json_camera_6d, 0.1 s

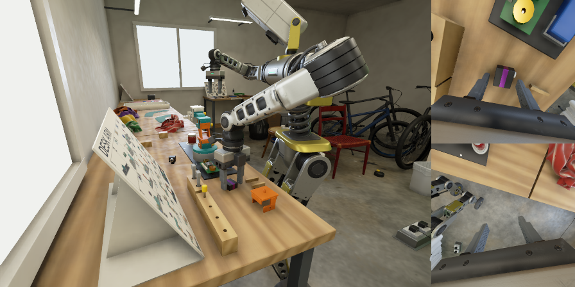R -4 -320 1218, 0 95 32, -78 -20 60, 64. L 54 130 654, 1 95 32, 81 -19 55, 58. Base. Camera 352, -1 -95 -32
{"right": {"position": [-0.004, -0.320, 1.218], "rotation": [-0.629, 0.249, -0.736, -0.777, -0.198, 0.597], "gripper": 0.064}, "left": {"position": [0.054, 0.130, 0.654], "rotation": [-0.580, -0.254, 0.774, 0.815, -0.192, 0.547], "gripper": 0.058}, "base": [0.000, 0.000, 0.000]}

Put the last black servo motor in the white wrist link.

{"right": {"position": [-0.003, -0.320, 1.218], "rotation": [-0.629, 0.249, -0.736, -0.777, -0.198, 0.597], "gripper": 0.064}, "left": {"position": [0.054, 0.130, 0.654], "rotation": [-0.580, -0.255, 0.774, 0.815, -0.191, 0.547], "gripper": 0.018}, "base": [0.000, 0.000, 0.000]}
